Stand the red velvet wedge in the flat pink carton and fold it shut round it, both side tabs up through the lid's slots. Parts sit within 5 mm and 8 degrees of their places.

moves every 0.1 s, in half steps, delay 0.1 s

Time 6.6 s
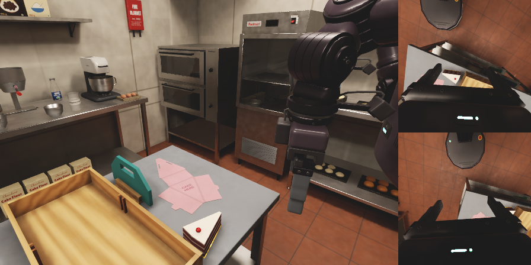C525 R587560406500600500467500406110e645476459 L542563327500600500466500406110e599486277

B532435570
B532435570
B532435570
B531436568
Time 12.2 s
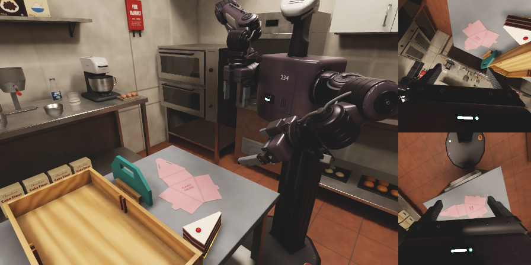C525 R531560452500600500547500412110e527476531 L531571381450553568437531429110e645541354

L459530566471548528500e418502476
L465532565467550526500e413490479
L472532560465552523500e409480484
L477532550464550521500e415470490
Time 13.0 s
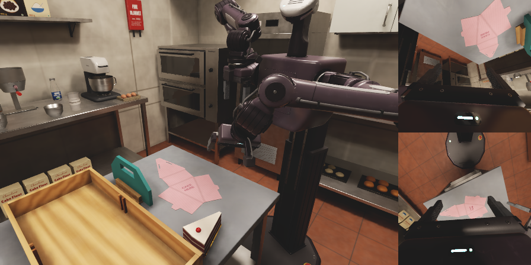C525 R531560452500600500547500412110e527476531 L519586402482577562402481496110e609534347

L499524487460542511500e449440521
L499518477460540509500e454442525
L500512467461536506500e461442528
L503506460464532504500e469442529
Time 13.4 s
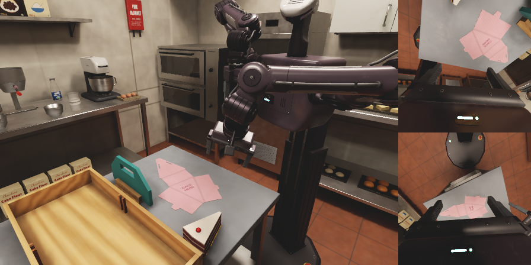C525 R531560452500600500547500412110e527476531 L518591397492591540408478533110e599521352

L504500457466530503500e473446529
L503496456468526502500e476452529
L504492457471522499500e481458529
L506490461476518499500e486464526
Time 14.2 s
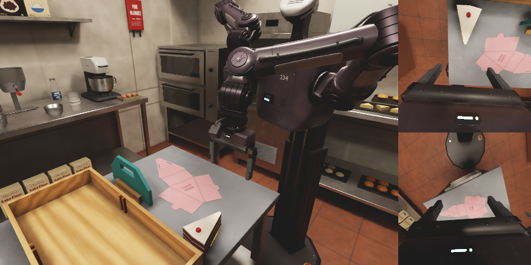C525 R531560452500600500547500412110e527476531 L520589380499600504425497566110e592502363

hold
hold
L501500502498500501500
hold
hold
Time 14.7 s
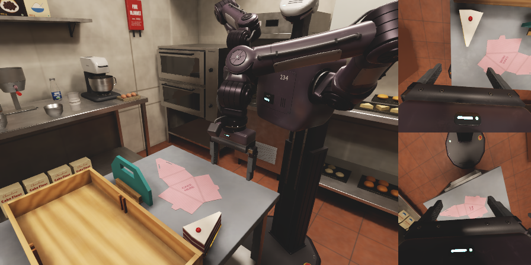C525 R531560452500600500547500412110e527476531 L520588378500600500426500567110e591500364

hold
hold
L503496505
hold
hold
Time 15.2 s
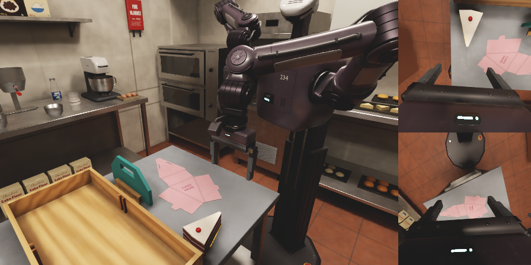C525 R531560452500600500547500412110e527476531 L520588378500600500426500567110e592500364

hold
R489518505500530500460 L480536480500502500460
R478538507500562500460 L457574459
R471548507500572500460 L446590449e439558494
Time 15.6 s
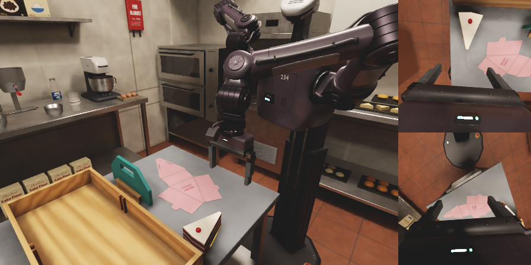C525 R529563452500600500533500405110e525476531 L517593375500600500426500568110e590501364

R471546507500572500460 L448588448e441570490
R477544508500572500460 L452584450e445570495
R480544510498572501463 L457576454e447576498
R480544510499572503500 L476548473
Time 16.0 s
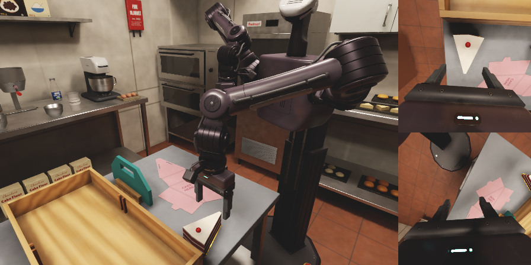C525 R523574453500600500477500403070e517481528 L505613363501600500426500568080e577515362

R477542508500570500500
R477544508500570500500
R477544508500572500500e474524488
R474544507498572501500 L501498502500500500500
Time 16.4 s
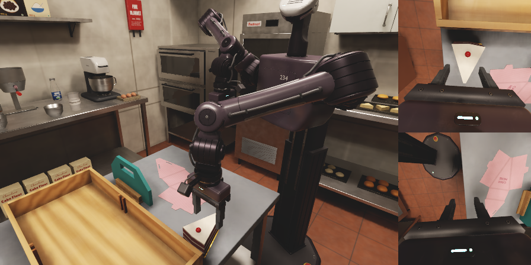C525 R517584454500600500430500429038e509487527 L503617361500600500426500568070e574521362

R475544506499572503500
R475544506500572500500
R475544506500572500500
R477544508500572500500e476530492
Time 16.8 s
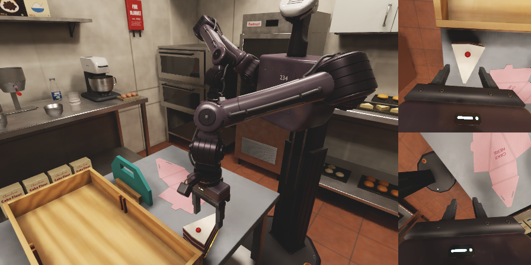C525 R511594455500600500403500477037e503494525 L503617361500600500426500568070e574521362

R477544508498570501500e479530490
R475544506499570503500
R477544508501572502500
R477544508500572500500
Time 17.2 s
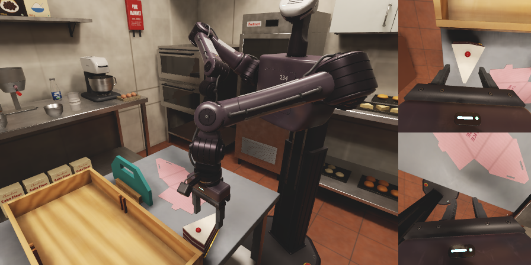C525 R506604457500600500405500531037e498500524 L503617361500600500426500568070e574521362

R474544507498572501500
R474544507498572501500e482534495
R475542506500570500500
R474540507500570500500
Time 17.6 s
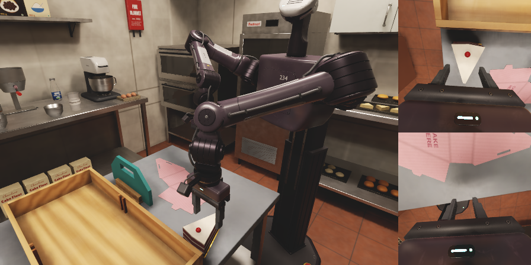C525 R499614458500600500436500577037e493509524 L503617361500600500427500568070e574521362

R472536508500566500500
R483520506500542500500
R495504503
hold
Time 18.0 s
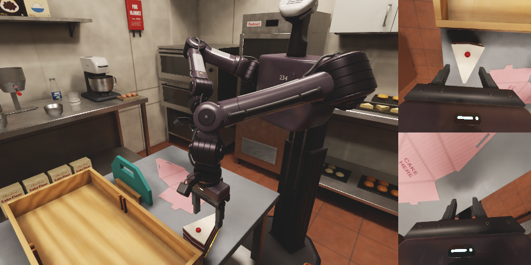C525 R494621459501600500470500595037e490515524 L503617361500600500426500568070e574521362

hold
hold
hold
R503498501
R504498502
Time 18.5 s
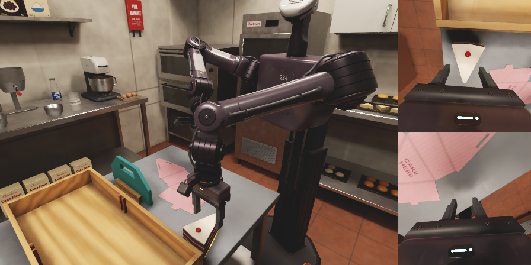C525 R495620459500600500469500595037e490515524 L503617361500600500426500568070e574521362

hold
hold
hold
L496534500
L490568499500500500497
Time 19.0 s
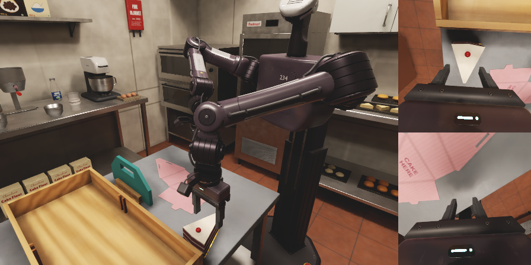C525 R495620459500600500469500595037e490515524 L503617361500600500426500568070e574521362

L493572500
L498552501
L504526502498500501497
L504506502
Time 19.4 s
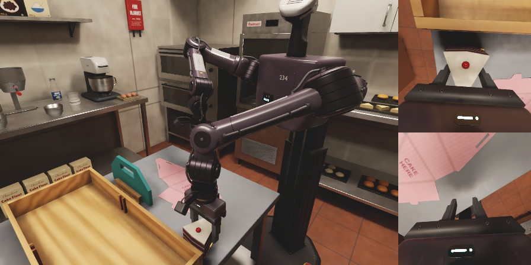C525 R495620459501600500469500595037e490515524 L501631361501600500427500568067e569529362

L502496503501500502497
L501498502
L503498501500500500497
L503498501
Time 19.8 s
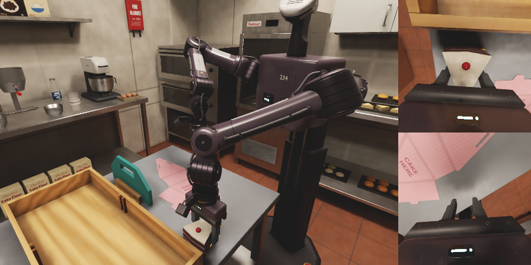C525 R495620459500600500469500595037e490515524 L501632361500600500426500568061e570530362

L501498502500500500497
hold
hold
L500464514500514500500
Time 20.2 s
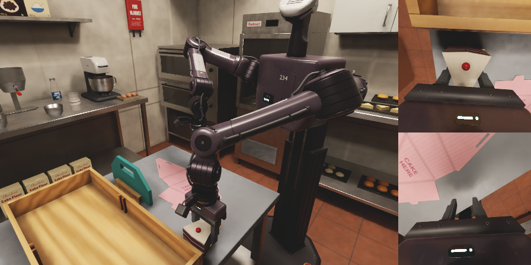C525 R495620459501600500469500595037e490515524 L501632361500600500426500568057e569530362

L495434529500530500497
L490444547498544501500
L490474559500554500500
L486490564500560500500
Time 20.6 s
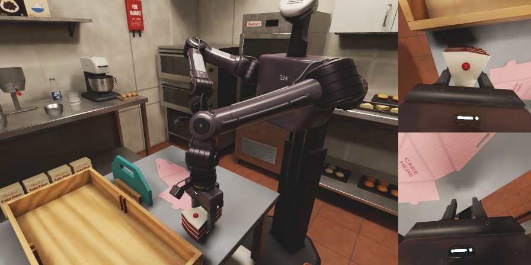C525 R495620459500600500469500595037e490515524 L500623366500600500442500581056e569523364

L484496565500562500500e470502524
L485498566500560500500e470508524
L486498568500558500500e471502528
L486496568500560500500
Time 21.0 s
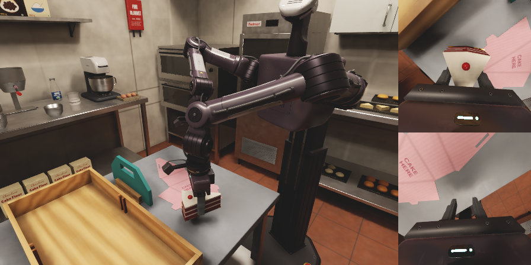C525 R495620459501600500469500595037e490515524 L496622380500600500485500599056e564522369

L486496568501560502500
L485498566501560502500
L485498566500560500500
L487498565500560500500
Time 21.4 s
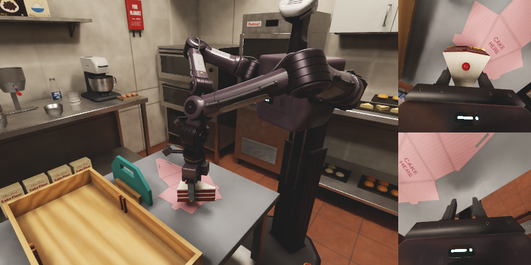C525 R495620459500600500469500595037e490515524 L493622394500600500525500597056e559520376

L487498565500560500500
L487498565500558500500
L487496561501554502500
L493496538501534502500
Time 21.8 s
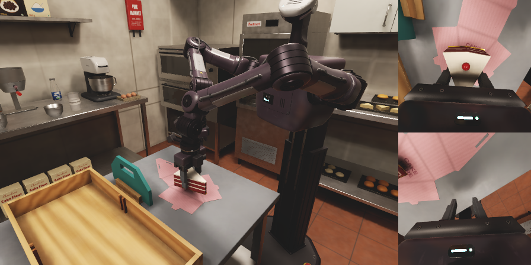C525 R495620459501600500469500595037e490515524 L489622408500600500566500575056e552518385

hold
hold
hold
L503498501500500500500
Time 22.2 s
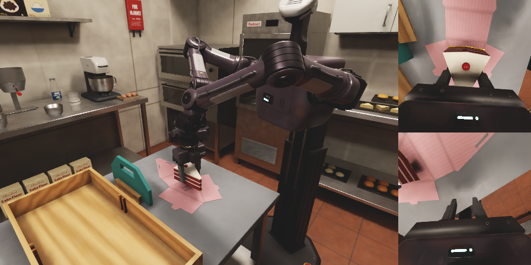C525 R495620459501600500469500595037e490515524 L488622415500600500580500560056e551518389

L503502501
L503520501
L503536501
L502534499500502500500
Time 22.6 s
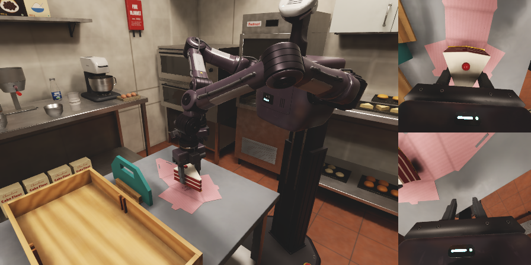C525 R495620459501600500469500595037e490515524 L488624415500600500580500560056e550519389

L502524499
L503516501
L504514502500500500511
L503508501
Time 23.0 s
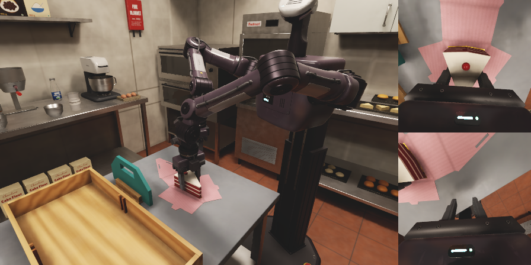C525 R495620459501600500469500595037e490515524 L487630415500600500581500559056e549523389

hold
hold
hold
hold
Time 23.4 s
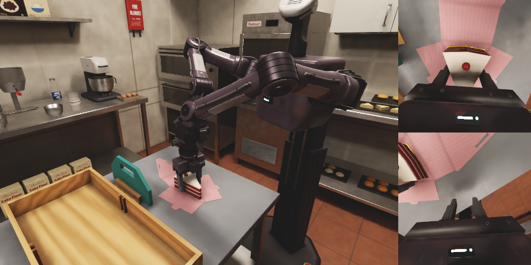C525 R495620459501600500469500595037e490515524 L487631415501600500581500559067e548524390

L503492498501498502500
L503460498501496502500
L500430496500490500497
L498436489500474500500
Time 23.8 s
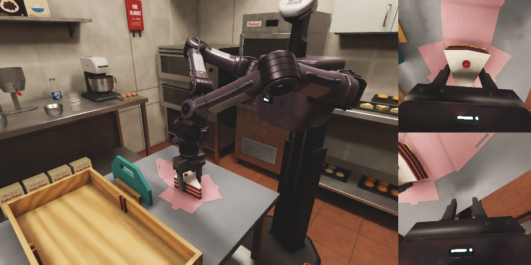C525 R495620459501600500469500595037e490515524 L487628415500600500580500560067e549521389

L495460482500458500500
L490484473500444500500
L488500470500434500497
L487504468500430500500
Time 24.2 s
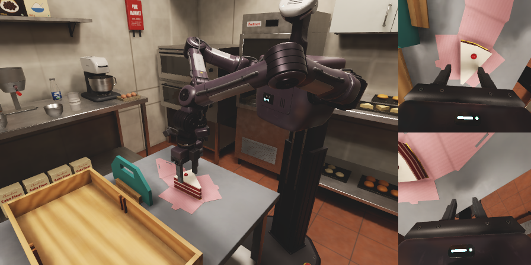C525 R495620459500600500469500595037e490515524 L485618411500600500559500581064e551519387

R506498494 L487504468500430500497
R519502467 L488504470500430500500e490520504
R533510436 L490504469500428500497e490522504
R540512422501500502500 L488504467500428500500
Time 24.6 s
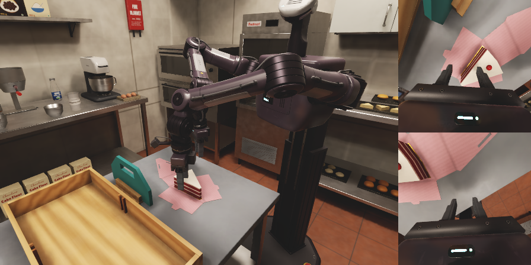C525 R496621456501600500469500595037e490516521 L482619404500600500508500600058e551524385

R541512419e509510411 L487506465500430500497
R541510419e514510415 L488504467500430500500
R540510422 L489504471498430501497
R540510422498502501500 L490508473498434501500
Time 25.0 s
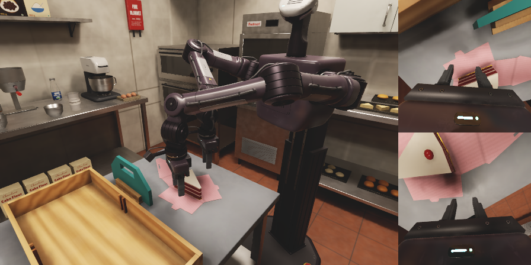C525 R504623440500600501470499595037e492518502 L479621397500600501461500592052e549529385

R538514426 L490518478500440500497
R533526436 L493540481500456500500
R525534453 L496558490500474500497
R513522475 L501540497498488501500
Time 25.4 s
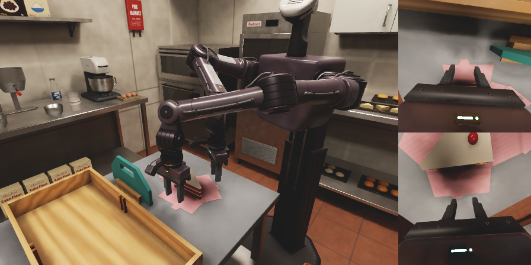C525 R513628422500600500470500596037e497523486 L476626391500600500421500561046e548536386

L503510501498496501497
hold
hold
hold
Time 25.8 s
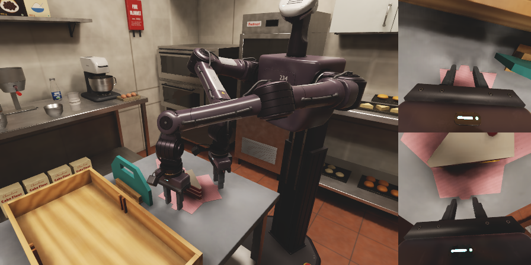C525 R514631418500600500470500596037e499525482 L475631390500600500417500556040e547539386

R501500502
L503500501
R499500503 L504500502500502500497
L504500502500502500497
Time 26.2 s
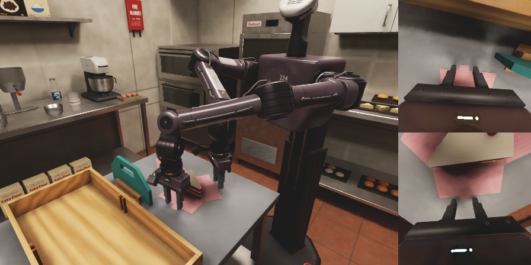C525 R514631418500600500470500596037e499525482 L475631390500600500417500556040e547539386

L506498501500500500500
L504498502500500500497
hold
hold
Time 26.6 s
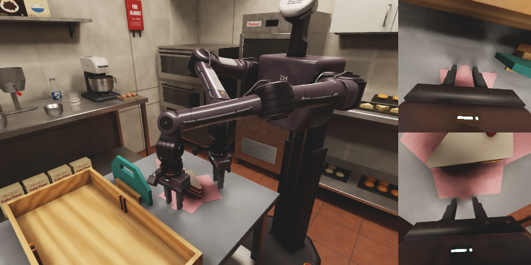C525 R514631419500600500470500596037e498526482 L476631390500600500418500557037e547539386

hold
R507510503 L502508499
R509522504 L501516497
R507520503 L502516499
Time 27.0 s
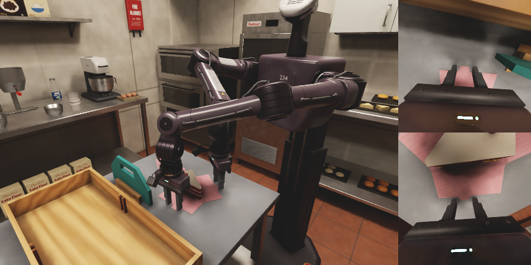C525 R515633419500600500470500596037e498526482 L475633390500600500418500557037e547540387

R501510502500500500496 L504510502500500500496
R498502501 L506502506
R497502502
R497502502500500500496 L505500504
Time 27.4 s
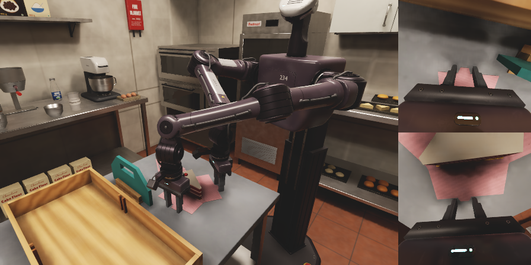C525 R515635419500600500470500595034e498528481 L475635390500600500418500557037e546541387

R497502502500500500496 L504500502500500500496
R497502502501500502496
R498502504501500502496 L502500503500500500496
hold
